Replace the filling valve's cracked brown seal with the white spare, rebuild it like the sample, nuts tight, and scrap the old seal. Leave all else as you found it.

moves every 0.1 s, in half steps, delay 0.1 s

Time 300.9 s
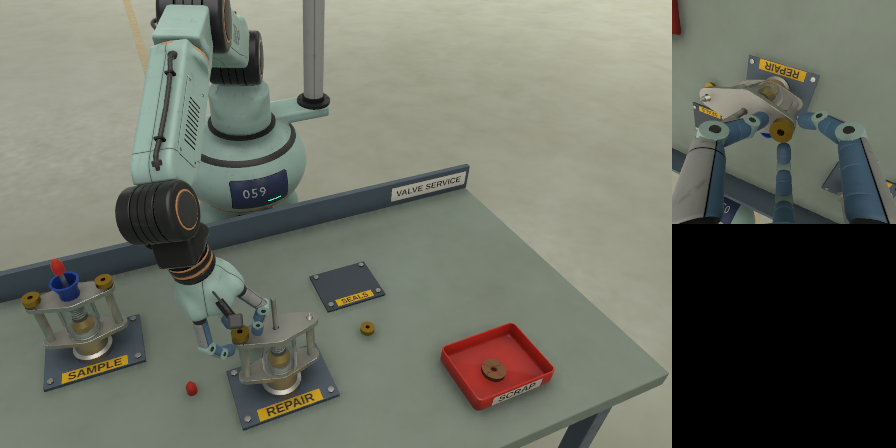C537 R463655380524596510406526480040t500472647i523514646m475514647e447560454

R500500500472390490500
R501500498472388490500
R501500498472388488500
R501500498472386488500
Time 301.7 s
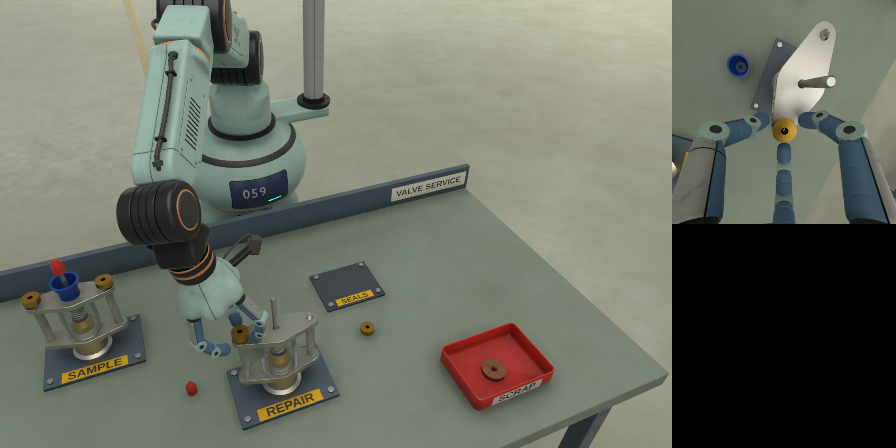C537 R463655380524597510537500407040t500472647i524514646m476514647e447560454

R500500500472386490500
R502500501474388489500
R501500502474386489500
R499500502472388490500t500504499i496498499m505497499
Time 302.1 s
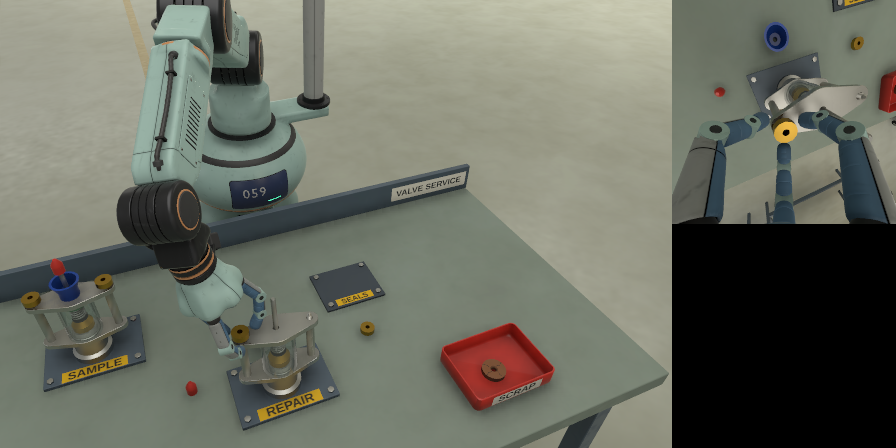C537 R463655380524596510593480469040t500472647i524514646m476514647e447560454

R500498500472390490500t500502500i498499500m503498500
R500500500472388490500t500504499i495497498m505497498
R500502500472386490500t500499500i501500500m500501500
R499500502472386490500t500500501i501500501m499501501
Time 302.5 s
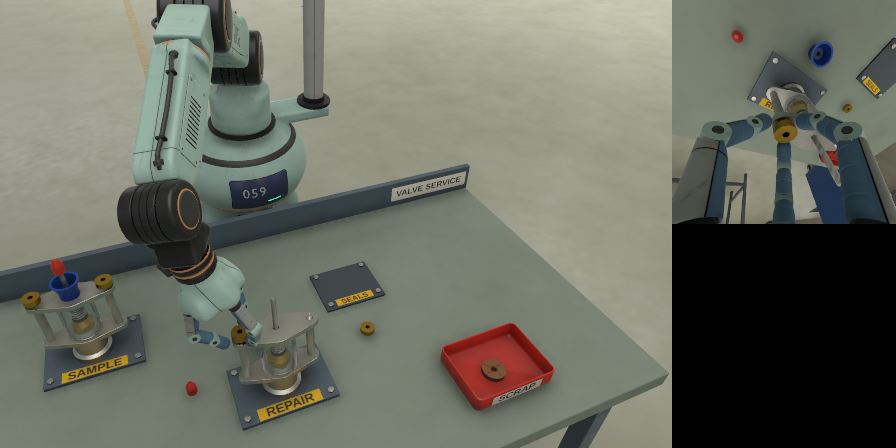C537 R463655380524597510582474551032t500476646i520512645m480512646e447560454

R501500502472394495500t500504501i497499501m503498501
R501500502482434499500t500501500i499500500m501499500
R502498501493480502500t500506498i493496498m508495497
R500498500499502504500t500505500i496498500m504497500
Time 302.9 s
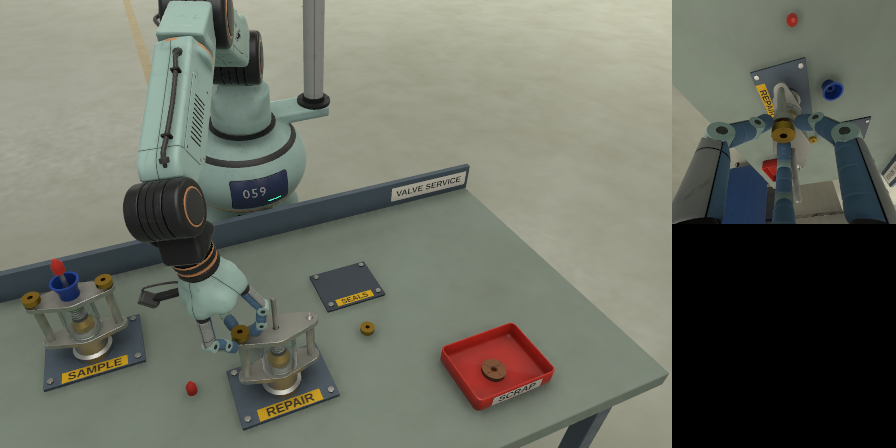C537 R463655381522597508536484592029t500477647i519511646m481511646e448558455

R498500499501506502500m499500501
Rt500501499i498499499m503498499
R500502500500502500500t500505497i492496496m510494495
Rt500508495i489493494m514492492
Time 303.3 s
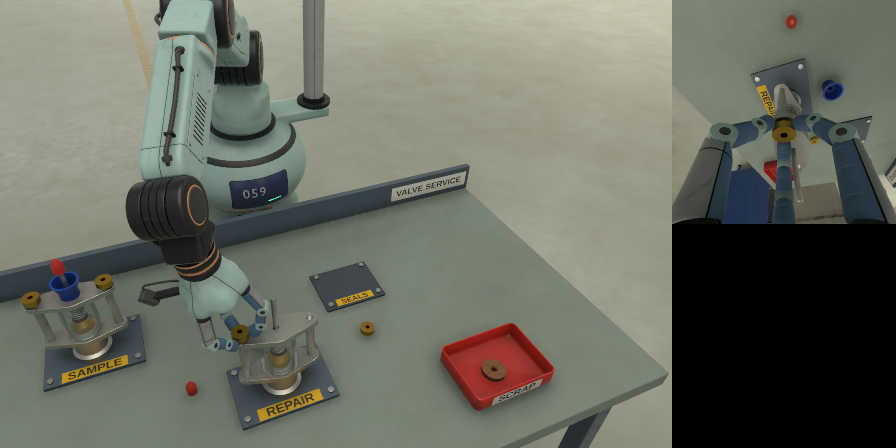C537 R463655381521597508539484591026t500480647i517510646m481511647e448558455

Rt500506497i492495496m510494495
R498500499502508501500
R498498499510544503500i492496496
R500500500517582507500
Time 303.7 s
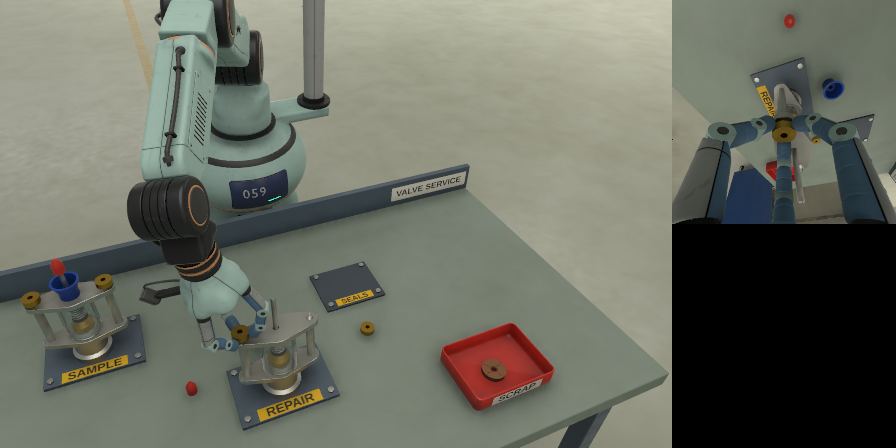C537 R463655381521598508545483588024t500480646i517509646m483510646e448558455

R500500500521604508500t500507497i490496495m511494494
R500498500523610508500t500508497i488495495m512492494
R499500498525614509500t500509496i486494493m513491493
R499500498525612509500
